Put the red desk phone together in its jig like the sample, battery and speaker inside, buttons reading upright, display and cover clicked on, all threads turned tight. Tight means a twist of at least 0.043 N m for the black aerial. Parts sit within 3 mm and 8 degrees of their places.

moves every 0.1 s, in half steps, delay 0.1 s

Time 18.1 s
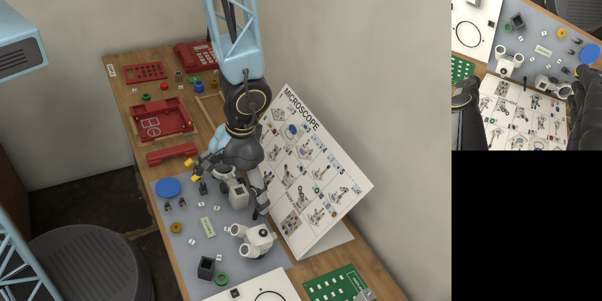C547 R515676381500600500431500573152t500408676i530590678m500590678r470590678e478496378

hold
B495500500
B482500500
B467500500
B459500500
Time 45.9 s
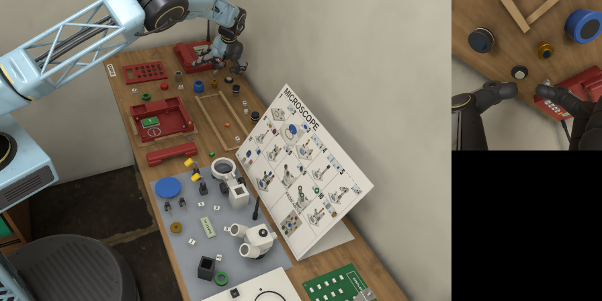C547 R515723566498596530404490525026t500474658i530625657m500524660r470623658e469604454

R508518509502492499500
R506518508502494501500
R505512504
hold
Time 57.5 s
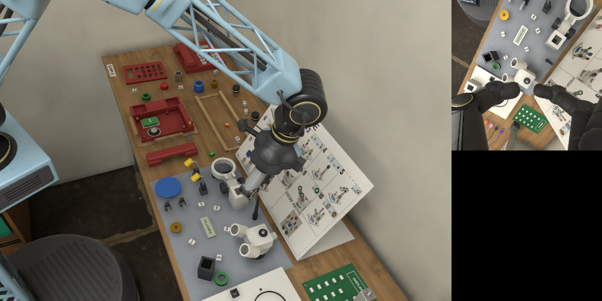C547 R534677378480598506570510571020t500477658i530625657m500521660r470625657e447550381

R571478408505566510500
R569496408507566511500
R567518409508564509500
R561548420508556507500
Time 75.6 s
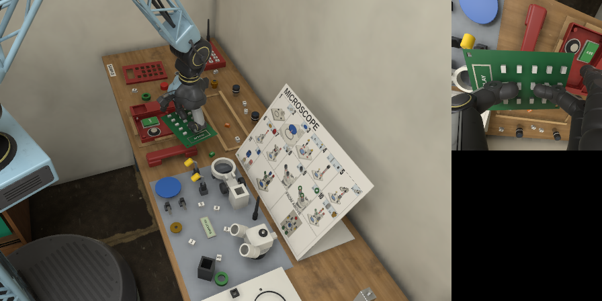C547 R479705468492600506429490570022t500475658i530596676m500521660r470595676e440544408

R428544574502408501500
R430546573502410501500
R430546573500410500500
R431542571500412500500
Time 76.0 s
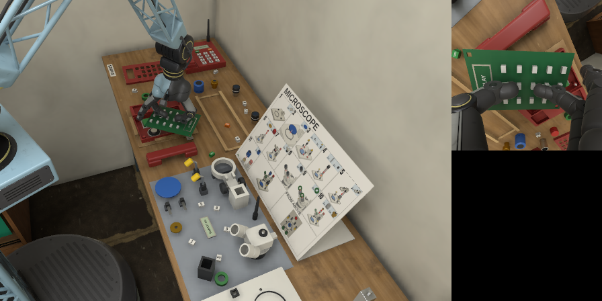C547 R464715483490599501401490510022t500475658i530596676m500521660r470595676e448552418

R436540567500420500500
R452544548502440501500
R469544533502462501500
R486528512500482500500
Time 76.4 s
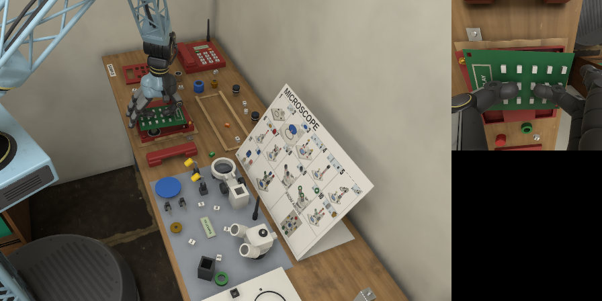C547 R453724494490599496407490465022t500475658i530596676m500521660r470595676e453561429

R495510503
hold
hold
R502500501
R502504501502500499500
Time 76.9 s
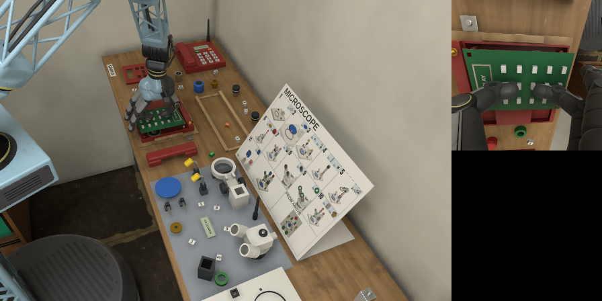C547 R453726495491599496408490462022t500475658i530596676m500521660r470595676e453562431

R502506499505500497500
R503508497505502497500
R502508499
R502510499
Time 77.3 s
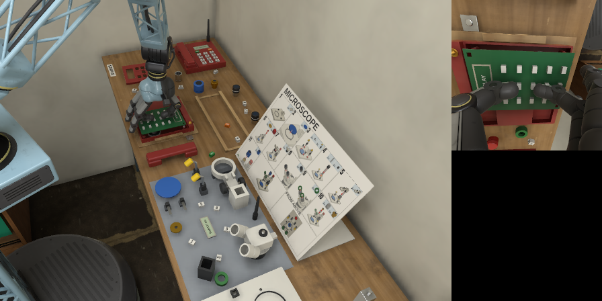C547 R453727494492600499407492463022t500475658i530596676m500521660r470595676e453562431

R502510501
R500508500
R500508500
R500508500
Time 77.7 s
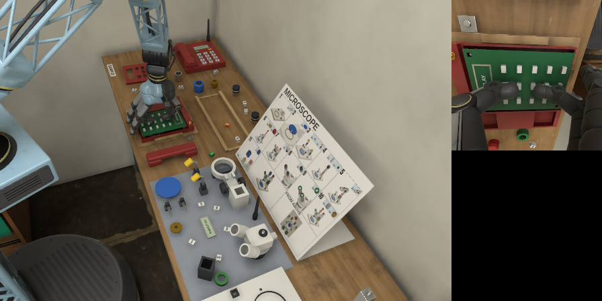C547 R454729495492600498407492463022t500475658i530596676m500521660r470595676e454563432

R500508500
R500508500
R500500500
R500496500
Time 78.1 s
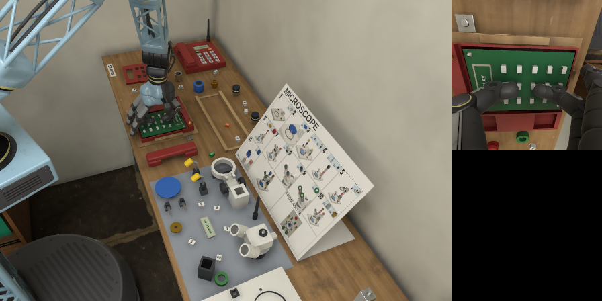C547 R453730495492600499407492463022t500475658i530596676m500521660r470595676e454563432

hold
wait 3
Rt500504498i500499500m500494497
Rt500501499m500498499
Rt500499500i500501500m500501500
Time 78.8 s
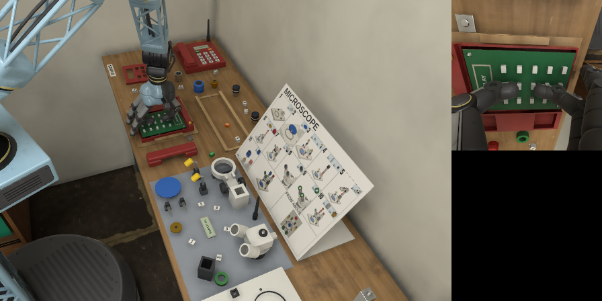C547 R453730495492600499407492463022t500475658i530595676m500521660r470595676e454563432

Ri500501500
Rt500498500m500502500
Rt500496500i500510494m500504500r500511494
Rt500495500i500517490m500506500r500517491
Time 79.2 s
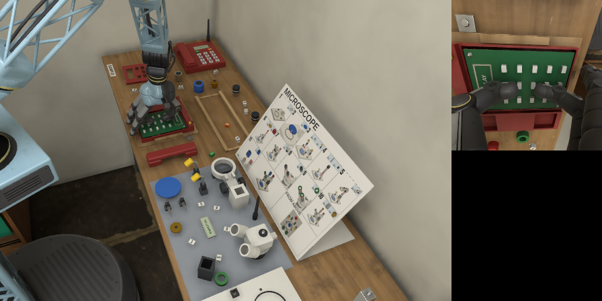C547 R454730495492600499407492463026t500474658i530597675m500523661r470597676e454563432

Ri500520487r500520488
Rt500498500i500516489r500516489
Ri500512491r500512490
R500496500i500508494r500509492
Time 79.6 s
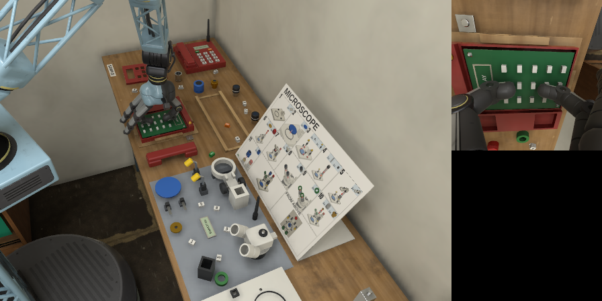C547 R453730495492600499407492463034t500470657i530619662m500527661r470618662e454563432

R501472496500502500500i500506495r500506495
R503448489500510500500r500504497
R515438463500532500500
R527446437500556500500
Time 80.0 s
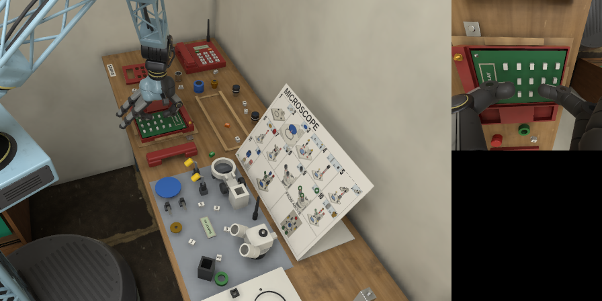C547 R455721491492600499404493473034t500470658i530624657m500528661r470625657e450557426

R535454423499572502500
R537460419499576502500
R537464417499576502500
R537464417499576502500
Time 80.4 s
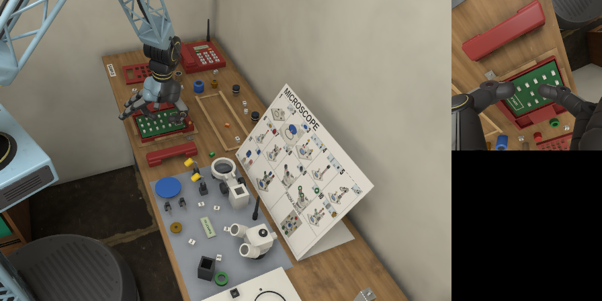C547 R462712475492600504404492526034t500470658i530625657m500528661r470625657e442546413

R537462417498576501500
R537464419498574501500
R535470419500574500500
R535476419500576500500
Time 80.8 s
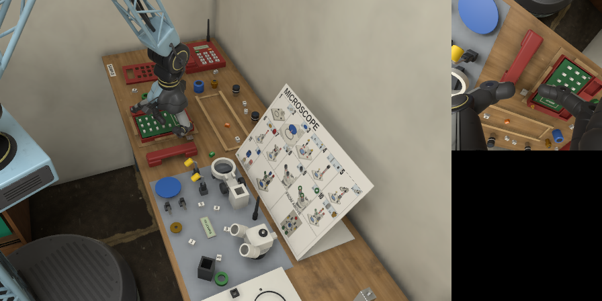C547 R470705458495600507432491573034t500470658i530625657m500528661r470625657e433539404

R537486419500576500500
R536494421499574502500
R537500419499574502500
R537500419500574500500
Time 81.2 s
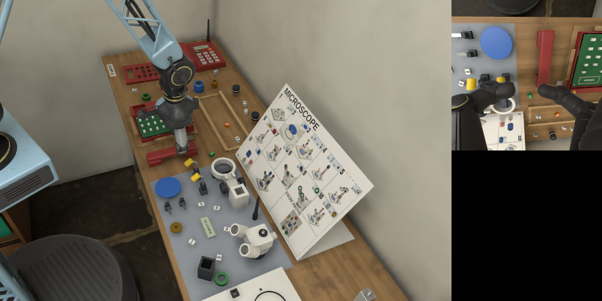C547 R478703440498600510481490598034t500470658i530625657m500528661r470625657e428536399

R537502419498574499500
R535506419498576499500
R536512421500576500500
R536516421500574500500
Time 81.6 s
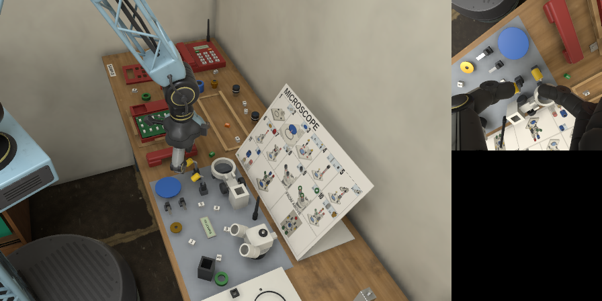C547 R485704423503600509536490593034t500470658i530625657m500528661r470625657e427535396

R537518419500574500500
R536518421498574499500
R536520421499574498500
R536524421499574498500
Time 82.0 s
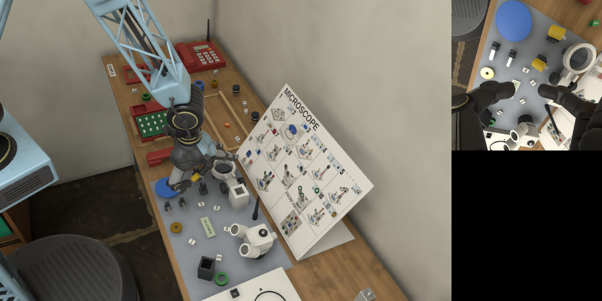C547 R493708406508599507579490560034t500470658i530625657m500528661r470625657e431538396

R536532421500574500500
R534542427500570500500
R523562451498548499500
R511578478498522499500
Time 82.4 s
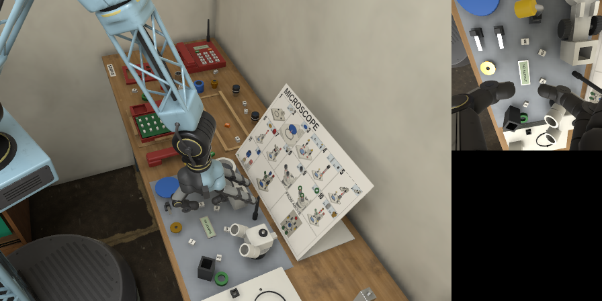C547 R500717391509600503598490517034t500470658i530625657m500528661r470625657e441544395

R504572495
R500554500499500498500
R498526501
R498508501
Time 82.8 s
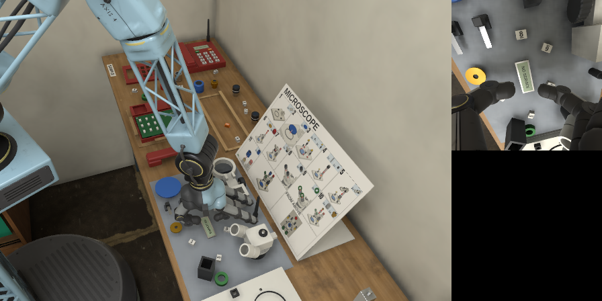C547 R500729391510599502598490514034t500470658i530625657m500528661r470625657e450552394

hold
hold
hold
R502504501
R504510501
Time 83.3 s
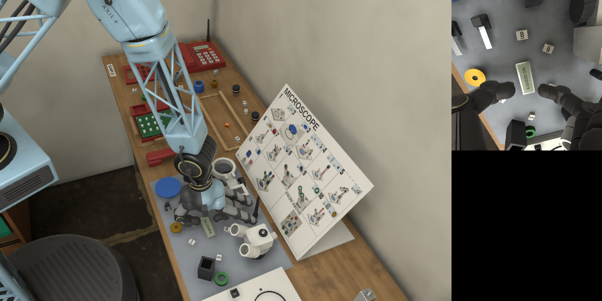C547 R500729390511599502598489514034t500470658i530625657m500528661r470625657e451552394

R504512501
R502512499
R502510499
R504512501
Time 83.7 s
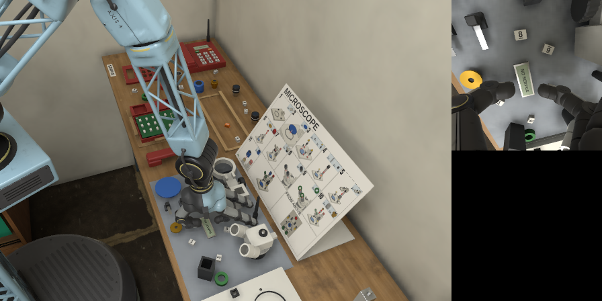C547 R501732390510599502598489515034t500470658i530625657m500528661r470625657e453554393

R504512501
R502510501
R500510500
R500510500
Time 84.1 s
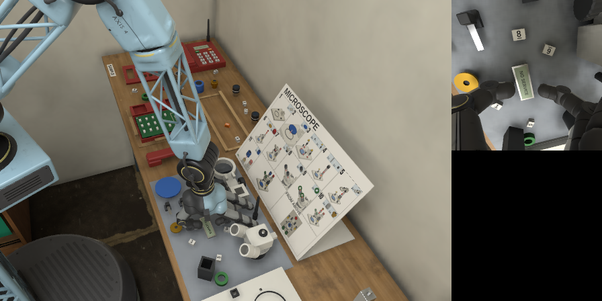C547 R501734391510599502598489515034t500470658i530625657m500528661r470625657e455556393

R500512500
R500510500
hold
hold
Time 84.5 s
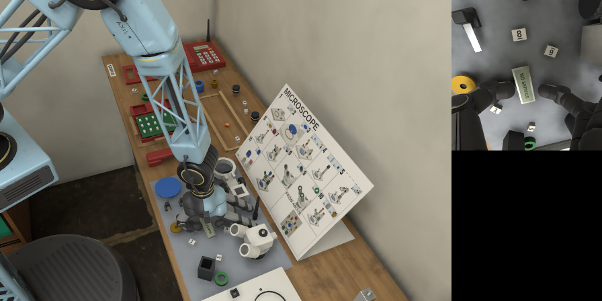C547 R501736391510599502598489515034t500470658i530625657m500528661r470625657e456557393

R500500500
hold
Rt500502500m500497499
Rt500505500m500494499
hold
Rt500504500m500495500
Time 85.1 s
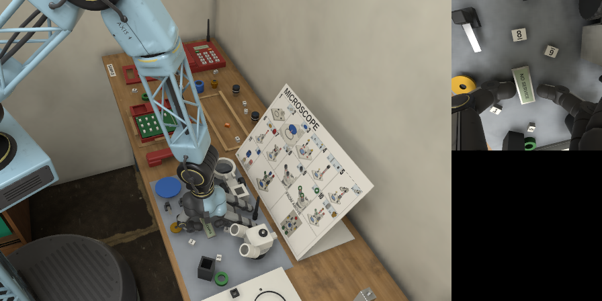C547 R501736391511599502598489515027t500473658i530625657m500523660r470625657e456557393

Rt500503500m500495500
Rt500503500m500496500
Rt500503500m500495500
Rt500504500m500495500
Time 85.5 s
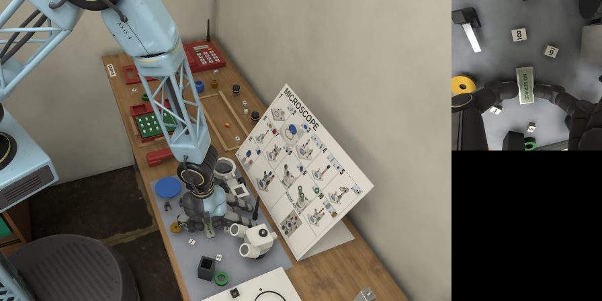C547 R501736391511599502598489515019t500476658i530625657m500519660r470625657e456557393

Rt500500499m500499500
Rt500501499i500496504m500497498r500495504
Ri500494505r500493506
Rt500503499i500493506m500496498r500493506
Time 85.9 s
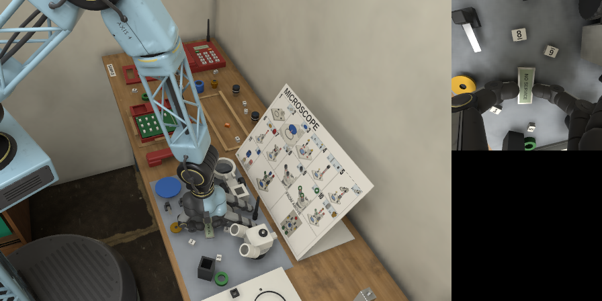C547 R501736391511599502598489515019t500476658i530622659m500518660r470621660e456557393

Ri500494505r500492506
Ri500493505
Ri500495504r500495504
R500492500t500502499r500496503
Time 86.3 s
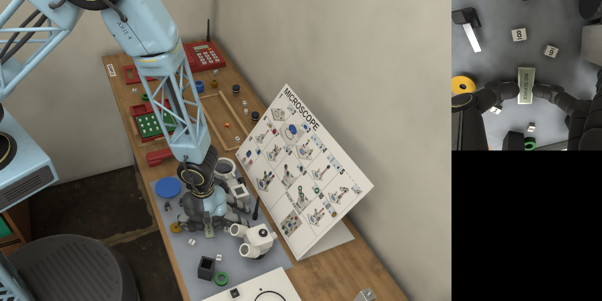C547 R501736391510599502598489515018t500477658i530614666m500518660r470614666e456557393

R500466500i500497502
R499436502i500499501r500498501
R496408507
R493398517
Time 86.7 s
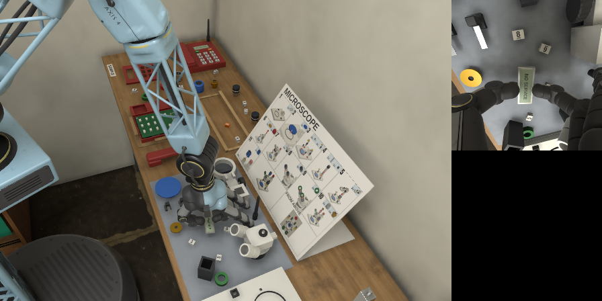C547 R501724391511599502598489515018t500477658i530613667m500518660r470610668e447549395

R488404540499496502500i500502498
R481424565499494502500
R475450591499494502500
R469470603499494502500i500498501
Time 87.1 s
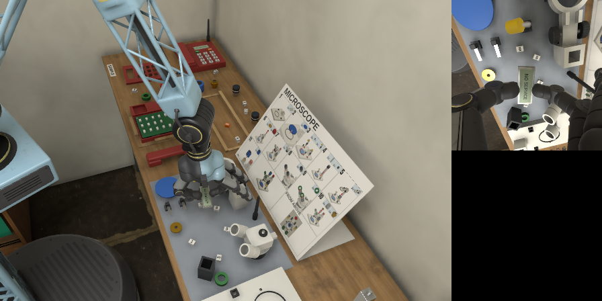C547 R498708404511599502598489518018t500477658i530614665m500518660r470611668e432538405

R467480609500494500500i500496503
R467482611500494500500
R467484611500492500500
R469486612501492502500
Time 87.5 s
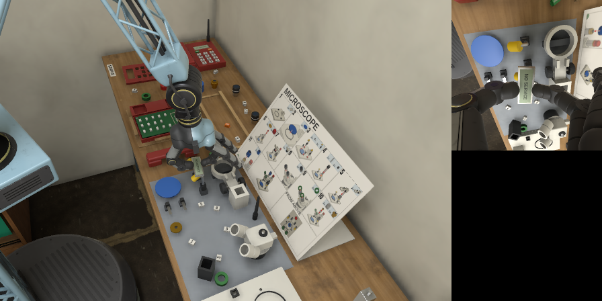C547 R491704427511599502597489522018t500477658i530611668m500518660r470611668e424535417

R467492609501492502500
R467500609500494500500
R469508612500494500500
R469516610502492501500
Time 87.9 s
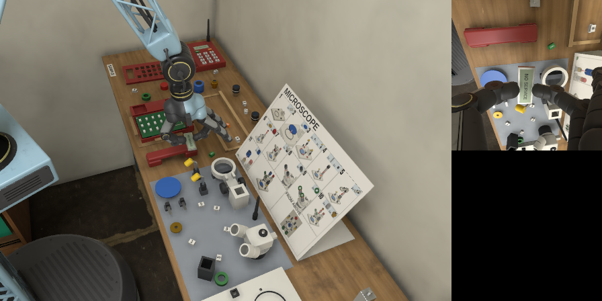C547 R484704450510599502596490527018t500477658i530610668m500518660r470611668e419536430

R471526606502492501500
R469536605502494501500
R470540606500494500500
R471538604500494500500
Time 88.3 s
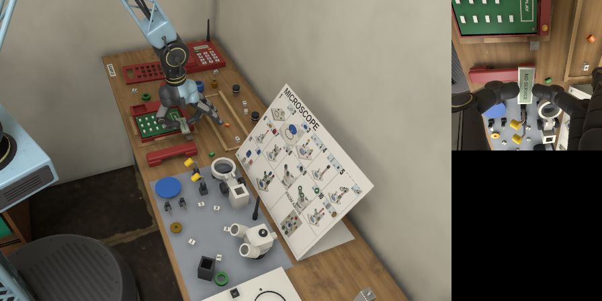C547 R478710473509600503594490532018t500477658i530610668m500518660r470611668e418541444

R469538603502492501500
R470538602502492499500
R474540593502494499500
R478540575
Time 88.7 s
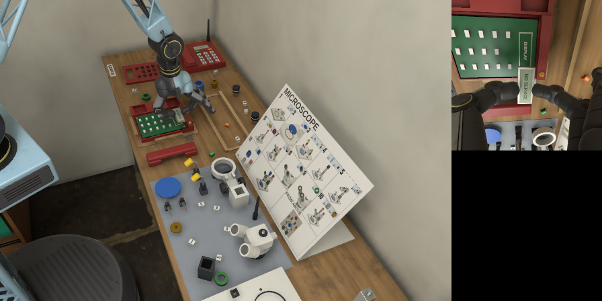C547 R472719494510599503593490536018t500477658i530610668m500518660r470611668e417549458

R486542546502498501500
R496536522
R500522506
hold
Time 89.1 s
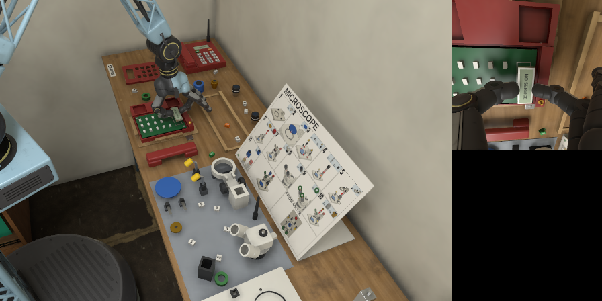C547 R470726501509600504592490537018t500477658i530610668m500518660r470611668e419555465

hold
hold
hold
R498500499t500503499m500494497r500499501
R498504499t500504499i500497502m500493497r500494504
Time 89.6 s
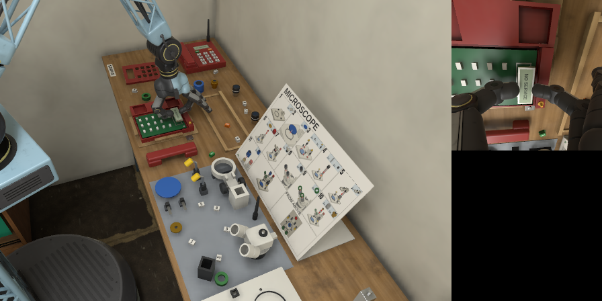C547 R470726501509599504592490537018t500477658i530610668m500518660r470611668e419554464

R496508499500498500500i500495503r500492505
R498510499t500504498i500494504r500492504
R498510499i500494503r500494503
R500508500i500495503r500494503
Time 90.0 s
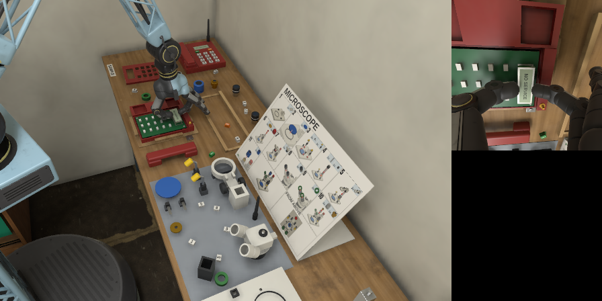C547 R470728501509599504592490538018t500476659i530606671m500518660r470602673e420556465

R500508500i500496502r500494503
R500508500i500495502r500494503
R500508500
R500506500i500496502m500493496
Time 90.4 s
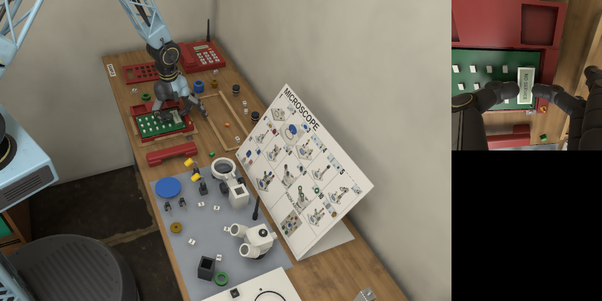C547 R470729501509599504592490538018t500477658i530599674m500518661r470596676e421556466

R500500500i500496502
hold
hold
hold
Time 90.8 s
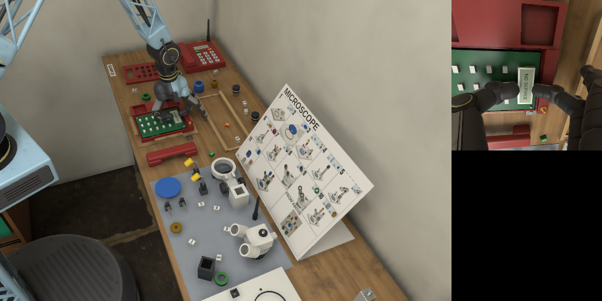C547 R470729501509599504592490538018t500477658i530595677m500518660r470595676e421556466

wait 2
Rt500503499m500495498
Rt500501500m500499500
Rt500499500m500501500
hold
Rt500498500m500502500
Rt500498500m500502500
Rt500498500i500511494m500504500r500511494
Rt500499500i500517491r500519490
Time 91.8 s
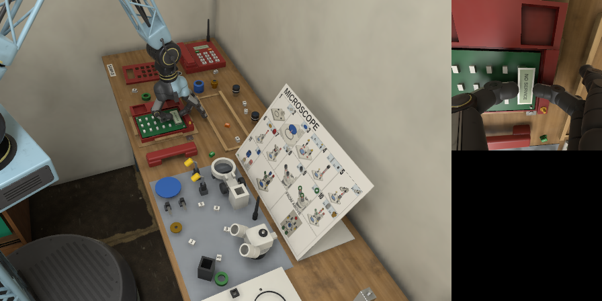C547 R470729501509599504592490538022t500475658i530595676m500520661r470595676e421556466

Rt500501500i500520488r500523486
Rt500501500i500516489r500516489
Ri500513490
Ri500510492r500505496
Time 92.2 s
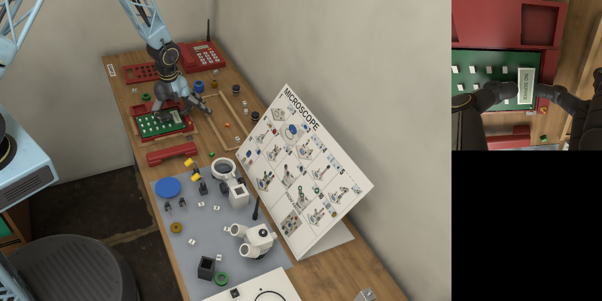C547 R470729501509599504592490538025t500475658i530616664m500523661r470617664e421556466

R501494498r500505496
R501480498r500505496
R500472500r500505495
R500480500i500501499
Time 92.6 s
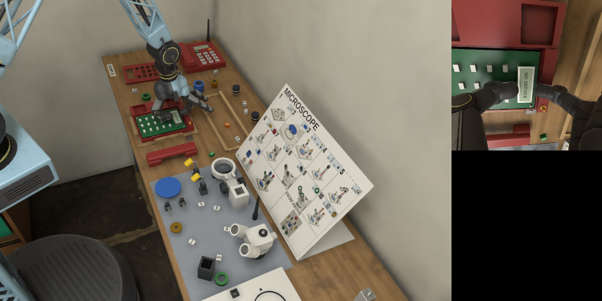C547 R470727501509599505592490538024t500475658i530624658m500523661r470621660e419554464

R500494500498500499500r500504496
hold
hold
R500500500499500504500t500502500m500497499r500504496
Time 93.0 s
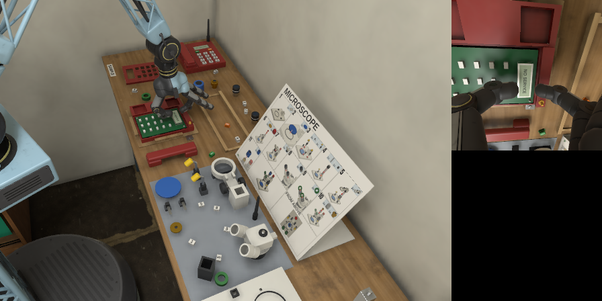C547 R470725501510599504592490538024t500475658i530624657m500523661r470621660e418554465

R502500501498500506500t500505500m500494499
R503500503498500508500
R503498503498500508500t500504500m500495500
R506500502498500508500t500503500m500495500r500504496
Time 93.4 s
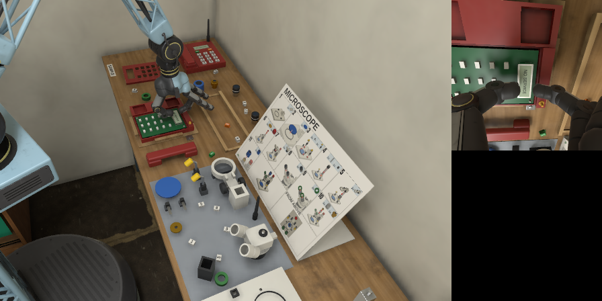C547 R470725501505600502592494538015t500479658i530624657m500518660r470620661e421555464

R504500501496500507500t500503500
R504506501496500507500t500503500m500495500
R502512501498500508500t500504499m500495500
R502510501t500504499m500495500
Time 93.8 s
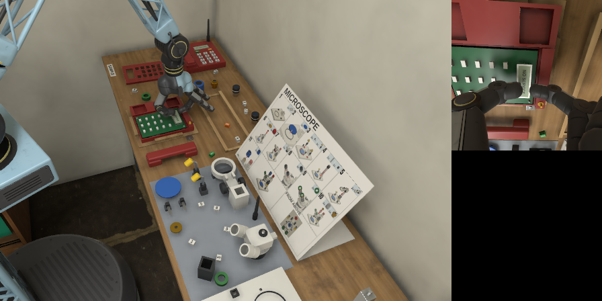C547 R470726501500600500592500538007t500482658i530625657m500513660r470620661e424557464

R502504501t500504500m500495500
Rt500504500m500496500
Rt500504500
Rt500504500
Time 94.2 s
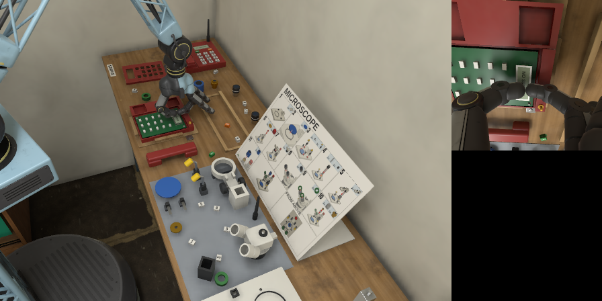C547 R471727501499600500592501538000t500486658i530625657m500508660r470620661e425558464

R500506500t500500499
R500512500t500501499i500497503m500496498r500503497
R500514500i500493506r500501499
R500514500t500502499i500493506r500499500
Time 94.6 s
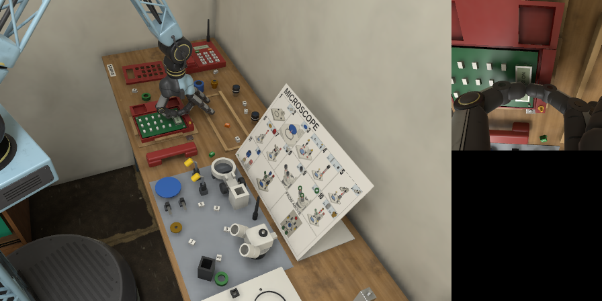C547 R471729501499600500592501538000t500487658i530624658m500507660r470619662e426559465

R498514499t500505497m500491495
R498518499t500513493i500495504m500480487r500501500
R498522499t500520487i500493505m500470477r500501500
R500522500i500492506m500470477r500498501
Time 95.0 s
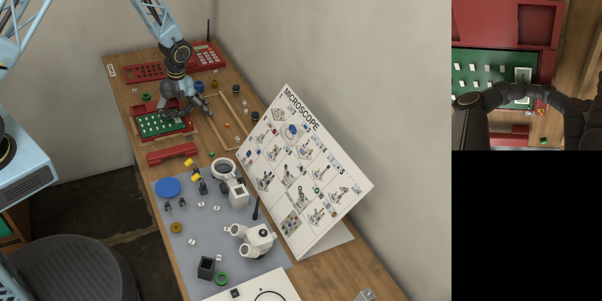C547 R471730501499600500592501538000t500488655i530616664m500505657r470615665e426559465

R500522500i500492505r500495504
R500522500i500492505m500471479r500494504
Ri500493504r500498501
Ri500493504
